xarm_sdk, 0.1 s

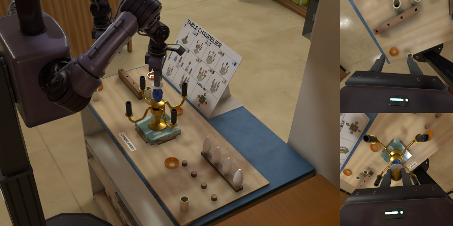R 474 -3 1062, 0 0 -100, -65 -76 0, 27. L 412 364 1008, 0 0 -100, -49 -87 0, 63. Base. Camera -199 -1228 2022, 40 67 -62, 86 -50 1
right.set_servo_cartesian([474.5, -2.9, 1061.8, 179.9, 0.0, -40.2])
right.set_gripper_position(208)
left.set_servo_cartesian([411.9, 364.4, 1008.2, 179.9, -0.1, -29.4])
left.set_gripper_position(485)
base.move(0.0, 0.0, 0.0)

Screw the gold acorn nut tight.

right.set_servo_cartesian([473.5, -3.9, 1061.1, 179.8, 0.0, -63.2])
right.set_gripper_position(0)
left.set_servo_cartesian([412.2, 364.2, 1008.1, 179.9, -0.1, -29.4])
